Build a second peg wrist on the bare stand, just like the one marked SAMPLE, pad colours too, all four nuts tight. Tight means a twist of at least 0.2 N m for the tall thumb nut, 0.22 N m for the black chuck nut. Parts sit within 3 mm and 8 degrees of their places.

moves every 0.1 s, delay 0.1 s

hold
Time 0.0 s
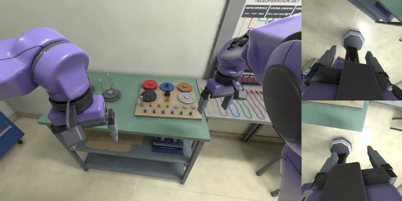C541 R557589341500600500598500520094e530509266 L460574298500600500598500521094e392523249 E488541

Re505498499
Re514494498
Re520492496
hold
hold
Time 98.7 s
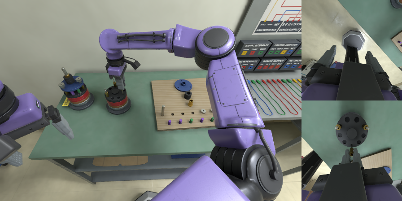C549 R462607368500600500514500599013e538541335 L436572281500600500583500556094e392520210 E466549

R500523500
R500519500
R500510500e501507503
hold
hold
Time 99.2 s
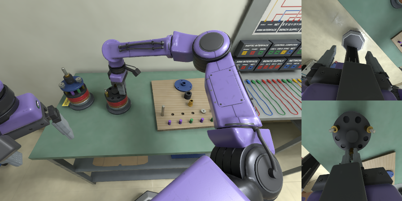C549 R462615368500600500514500599013e538544337 L436572281500600500583500556094e392520210 E466549

hold
R500501500500500500510
R500501500500500500509
hold
hold
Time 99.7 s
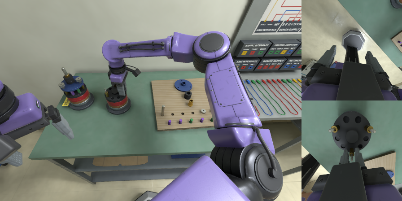C549 R462615368500600500514500599022e538545337 L436572281500600500583500556094e392520210 E466549

R500497500
R500488500
R502477499
R509467496500499500500
R519464490500497500500
R535470482500492500500e541488494
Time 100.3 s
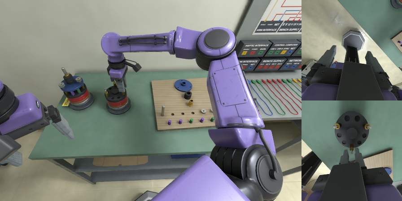C549 R463607367500600500513500599022e540542336 L436572281500600500583500556094e392520210 E466549

R549481475500488500504e555496494
R558492471499485500500e564504493
R561498469499484499500e565510490
R560503469499484499500e564517487
R560509469499484499500e562526485
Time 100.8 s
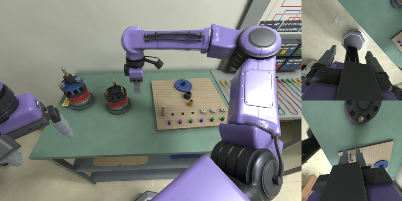C549 R482601357499600501497499600026e563541332 L436572281500600500583500556094e392520210 E466549

R558516469499484499500
R557523470499484499500
R553532472499484499500
R547540475499484499500
R538547480500484499500
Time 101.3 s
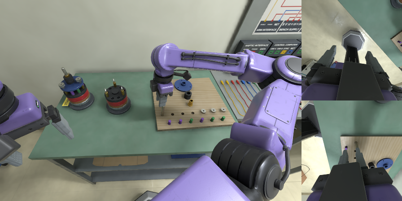C549 R509609343499600500471499596026e589556324 L436572281500600500583500556094e392520210 E466549

R530550484500485498500
R520544489500489499500
R512533493500493499500
R505518497
hold
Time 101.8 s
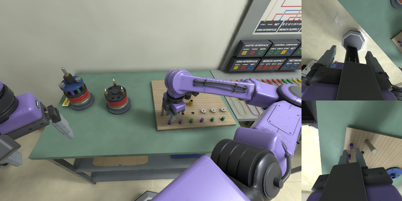C549 R519627338499600500455500589026e601574315 L436572281500600500583500556094e392520210 E466549

hold
hold
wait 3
R499510500
R499520500
R499527500
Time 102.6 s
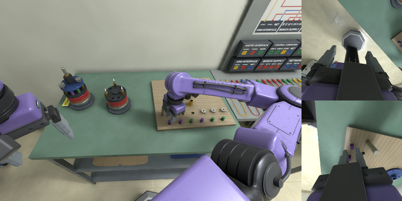C549 R520629338500600500454500589026e601574315 L436572281500600500583500556094e392520210 E466549

R500525500
R500516500
hold
hold
hold
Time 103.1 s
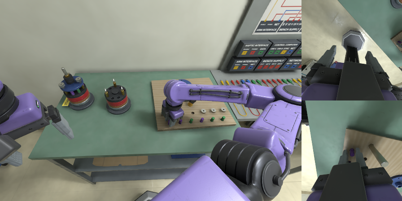C549 R520638338500600500454500589026e600574316 L436572281500600500583500556094e392520209 E466549

R500500500500500500481
hold
hold
hold
R500495500
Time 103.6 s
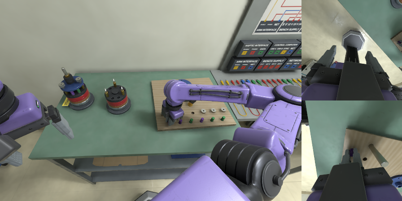C549 R520638338500600500454500589013e600574316 L436572281500600500583500556094e392520210 E466549

R500486500
R498473501
R494462502500498500500
R486454507500496500500
R476450512499494500500
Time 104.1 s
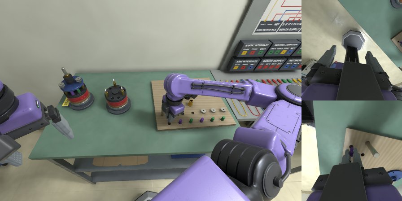C549 R519628338500600501453499588013e600573316 L436572281500600500583500556094e392520210 E466549

R466451519499493500500
R458456522500492500500
R452462525500492500500e453453525
R448467526500492500500
R446471527500492501500
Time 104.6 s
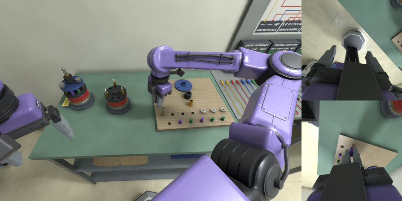C549 R503609347501600500444501583013e586553326 L436572281500600500583500556094e392520210 E466549

R445475529501492501500
R444479529501492501500
R443481530501492501500e440487512
R442484530501491501500
R442487531501492501500
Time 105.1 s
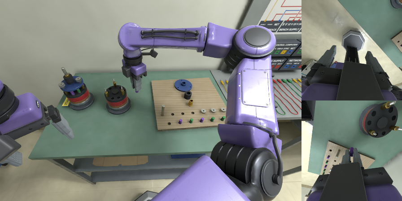C549 R478598359501600499434501575013e560540333 L436572281500600500583500556094e392520210 E466549

R442490531501492501500
R442493532501492501500
R443497532501492501500
R446501531501493501500
R455510526501495501500
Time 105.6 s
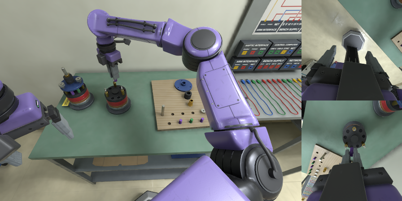C549 R455594371501600499426501567013e529542334 L436571281500600500583500556094e392520210 E466549

R471525517
R487535509e483523502
R498536504
R502528503
R502516502
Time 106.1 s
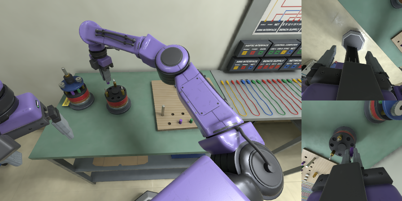C549 R442605378500600500423500564013e512552332 L436572281500600500583500556094e392520210 E466549

hold
hold
hold
hold
hold
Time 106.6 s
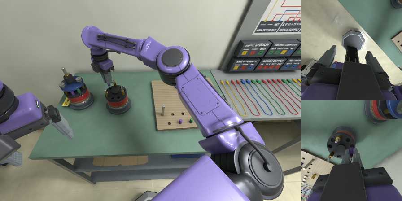C549 R442608378500600500423500564013e513553333 L436572281500600500583500556094e392520210 E466549

R500500500
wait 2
R500506500
R499513500
R499517500
R499515500
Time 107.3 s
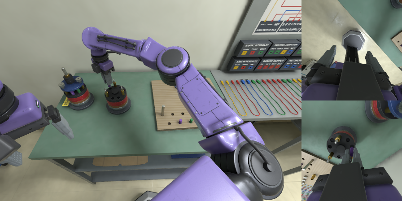C549 R442609378500600500423500564013e513554333 L436572281500600500583500556094e392520210 E466549

R500512500
R500510500
hold
R500504500
hold
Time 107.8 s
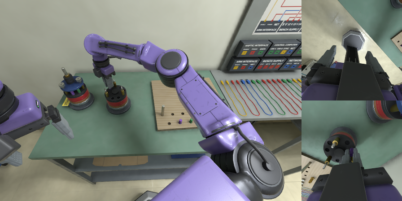C549 R442615378500600500423500564013e513556333 L436572281500600500583500556094e392520210 E466549

hold
R500501500500500500510
R500501500500500500509
hold
R500499500
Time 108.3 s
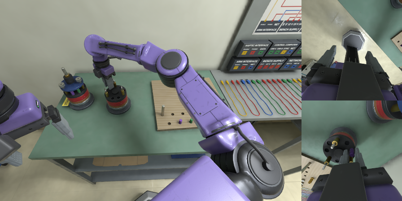C549 R442615378500600500423500564022e513556333 L436572281500600500583500556094e392520210 E466549

R500497500
R500488500
R501477500
R509464497
R520460493e526477504
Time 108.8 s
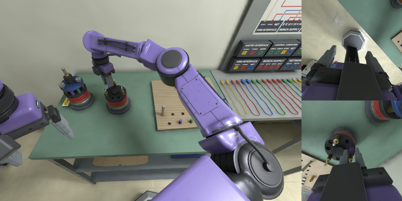C549 R442610378500600500423500564022e513554333 L436572281500600500583500556094e392520209 E466549

R538468486500502500500e550473510
R553483481500503500504e567477512
R563496477499504500500e576483510
R566503476499503500500
R566506475499503499500
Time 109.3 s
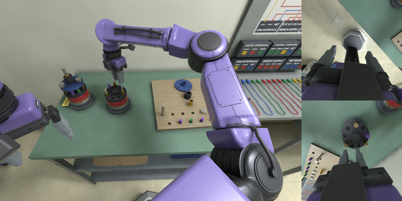C549 R461601371499600501425499566026e535544336 L436572281500600500583500556094e392520210 E466549

R566509475499504499500
R565510475499504499500
R565511476498504499500e567517488
R565513476499504499500
R566515477499504499500
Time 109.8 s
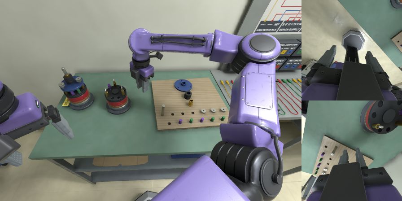C549 R490604361499600501429499570026e566545333 L436572281500600500583500556094e392520210 E466549

R565516476499504499500
R564517476499503499500
R563519476499503499500
R562522476499503499500
R561525477499504499500
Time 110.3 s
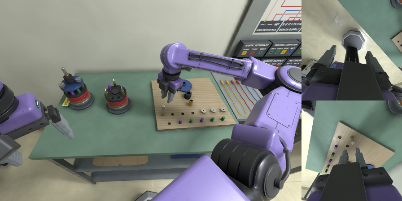C549 R515611352499600501432499574026e594562322 L436572281500600500583500556094e392520210 E466549

R560528477499504498500
R556531478499504498500
R551532480499504498500
R540529485
R528523490
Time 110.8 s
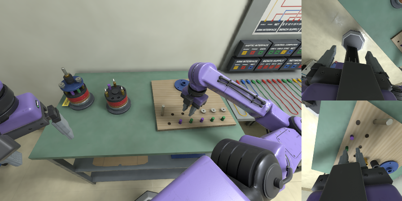C549 R540622342499600500437499577026e608592298 L436572281500600500583500556094e392520210 E466549

R515515494
hold
R502502499500500499500
hold
hold
R500500500
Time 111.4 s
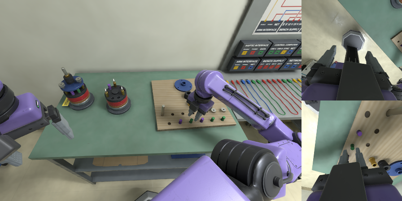C549 R547629340500600500438500578026e609599288 L436572281500600500583500556094e392520210 E466549

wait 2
R499510500
R499520501
R499527501
R500524500
R500516500
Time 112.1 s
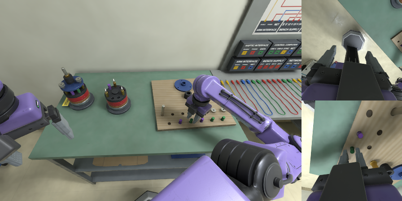C549 R547635340500600500438500578026e608602287 L436572281500600500583500556094e392520210 E466549

hold
hold
hold
R500500500500500500481
hold
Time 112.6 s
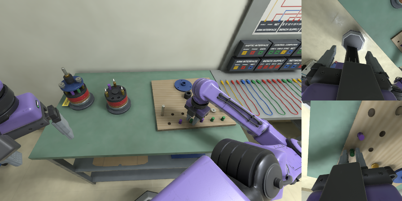C549 R547638340500600500438500578024e607604285 L436572281500600500583500556094e392520210 E466549

hold
hold
R500498500
R500490500
R498480500
R489470502
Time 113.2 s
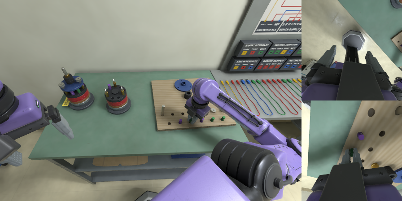C549 R547638340500600500438500578013e607604286 L436572281500600500583500556094e392520210 E466549

R478465505500501500500
R464463509500502500500
R453463512
R446465513500503501500
R443467514500503501500
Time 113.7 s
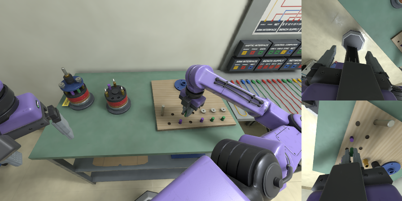C549 R536623342501600500439501579013e607588302 L436572281500600500583500556094e392520210 E466549

R441469514500503501500
R440471515500503501500
R439473515501503501500
R439475515501503502500
R439476515501503502500
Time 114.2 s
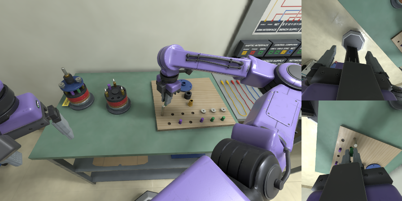C549 R514611348501600499442501581013e590558324 L436572281500600500583500556094e392520210 E466549

R438477515
R437479515500502501500
R436481516500503501500
R436483516e437483509
R436485516501503501500e437490506
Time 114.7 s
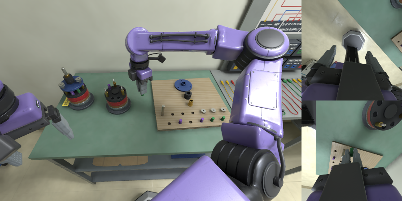C549 R484600355501600499446501584013e564540332 L436572281500600500583500556094e392520210 E466549

R437489516501502501500
R441495516501503501500
R457511512
R476527507
R493534504
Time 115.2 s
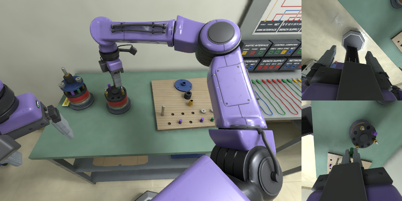C549 R458597361501600499449501586013e536537333 L436572281500600500583500556094e392520210 E466549

R500530503
R502519502
hold
hold
hold
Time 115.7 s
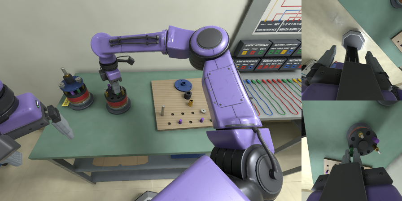C549 R456608362500600500449500586013e534541335 L436572281500600500583500556094e392520209 E466549

hold
hold
hold
hold
hold
R500506500e502506503
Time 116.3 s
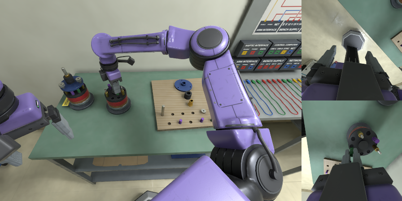C549 R456608362500600500449500586013e534541335 L436572281500600500583500556094e392520210 E466549

R501513500
R501517500
R500515500
R500512500
R500509499
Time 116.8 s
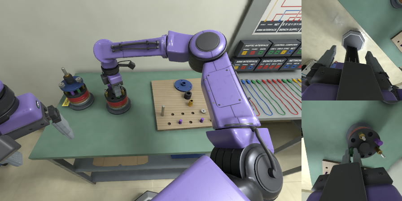C549 R456613362500600500449500586013e534544336 L436572281500600500583500556094e392520209 E466549

R500506500
hold
hold
hold
hold
R501500500500500500510
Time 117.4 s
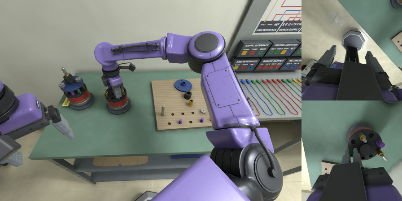C549 R456615362500600500449500586013e534545336 L436572281500600500583500556094e392520210 E466549

R501500500500500500509
hold
hold
R500494499
R500484499
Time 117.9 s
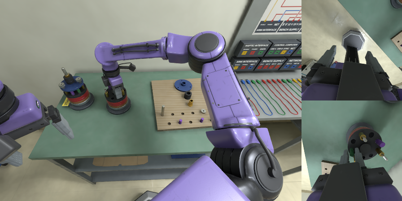C549 R456615362500600500449500586022e534545336 L436572281500600500583500556094e392520210 E466549

R503471498
R510460497500501500500
R524462493500503500500e527483494
R542475487500506500500e545488495
R557492483500508500504
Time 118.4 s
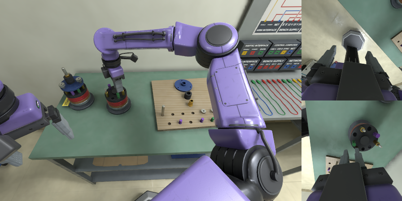C549 R459603361500600500450500587022e539539334 L436572281500600500583500556094e392520210 E466549

R564503481499509500500
R565509481499509500500
R563512481499509499500
R562515481499510499500e562521487
R562517481499510499500e561529484
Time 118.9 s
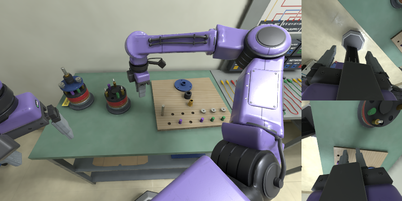C549 R488603353499600501463499593026e566539331 L436571281500600500583500556094e392520210 E466549

R562520481499510499500e561540481
R562523481499509499500
R560526481499509499500
R558530481499509499500
R553533482500510499500
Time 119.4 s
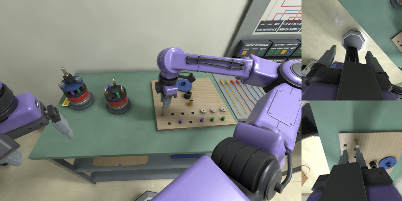C549 R512611346499600500475500597026e593558321 L436571281500600500583500556094e392520209 E466549

R548537484500509498500e527583457
R539535488500508498500
R529530491
R517520494
R508511497
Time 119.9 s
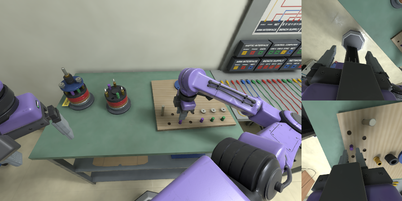C549 R532627339499600500488500599026e605592304 L436572281500600500583500556094e392520210 E466549

hold
R501501500
hold
hold
R500500500500501500500
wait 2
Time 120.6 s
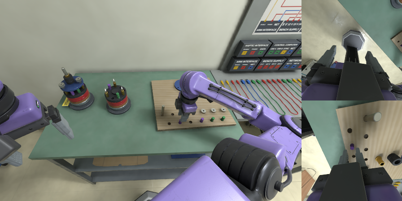C549 R534629339500600500488500599026e606594301 L436572281500600500583500556094e392520210 E466549

R500510500
R499520500
R499526500
R499524500e498514493
R500516500
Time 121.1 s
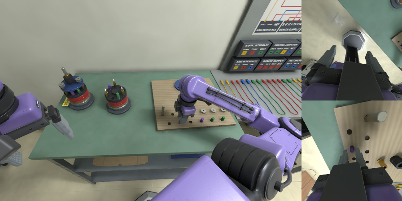C549 R533634339500600500489500599026e606596300 L436572281500600500583500556094e392520210 E466549

hold
hold
hold
R500500500500500500481
hold
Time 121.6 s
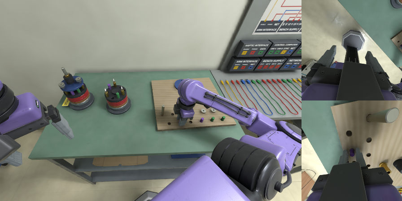C549 R533638339500600500489500599026e605599298 L436571281500600500583500556094e392520210 E466549

hold
hold
R500498500
R500490500
R499480500
R494469501
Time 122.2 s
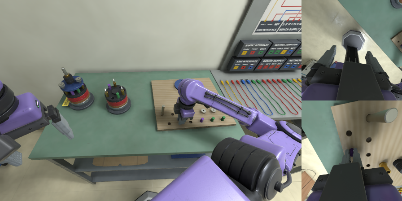C549 R533637339500600500489500599013e605598299 L436572281500600500583500556094e392520210 E466549

R487461503500501500500
R474457507500503500500
R462457510500505500500
R453461513500505500500
R448464514500506501500
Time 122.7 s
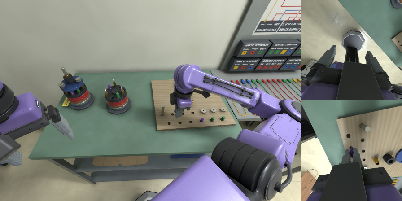C549 R526621341501600500492500600013e603581311 L436571281500600500583500556094e392520210 E466549

R444468515500506501500
R442471515500506501500
R441474515500505501500
R440476515500505502500
R439479515500505502500
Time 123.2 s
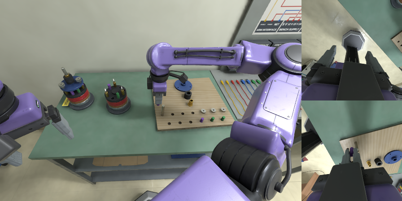C549 R502607347502600500500500600013e582545326 L436572281500600500583500556094e392520210 E466549

R439481515501506502500
R438483516501506501500e439481509
R438484516501506501500
R437487517500506501500
R438489517500505501500
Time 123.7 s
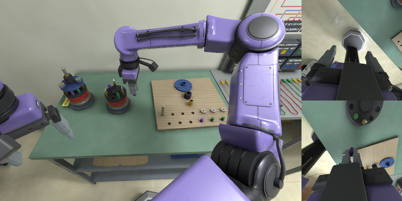C549 R475599354501600500509500600013e555533330 L436572281500600500583500556094e392520210 E466549

R439492517501505501500
R443497515501504501500
R460514511e459515501
R479529507e480518506
R495535504
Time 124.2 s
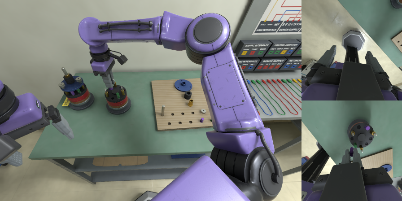C549 R450597360501600499516500599013e528534329 L436572281500600500583500556094e392520210 E466549

R501530502
R502518501
hold
hold
hold
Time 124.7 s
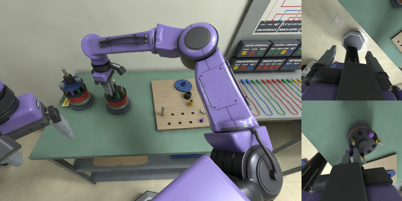C549 R449608360500600500516500599013e526539332 L436572281500600500583500556094e392520210 E466549

hold
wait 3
R500500500
hold
hold
R500507500
